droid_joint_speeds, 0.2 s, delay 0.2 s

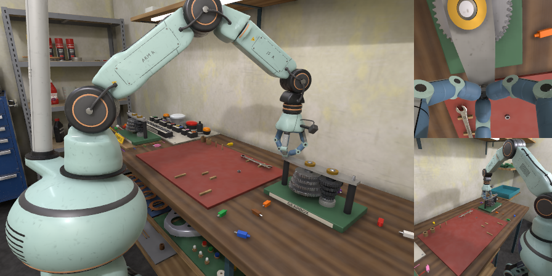R joints 39 39 82 6 53 -168, 441 -364 933, 0 0 -100, -59 81 -1, 8, tips 0 -11 132, 11 6 132, -10 6 132. Torso joints 276. Base. Camera -362 -630 1246, 76 58 -30, 61 -79 1

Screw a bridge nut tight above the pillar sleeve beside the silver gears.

[0.00, 0.02, 0.01, 0.00, -0.02, 0.10, 1.00, 0.000, -0.009, 0.005, 0.014, 0.008, 0.013, -0.012, 0.007, 0.008, 0.000, 0.000, 0.000, 0.00]
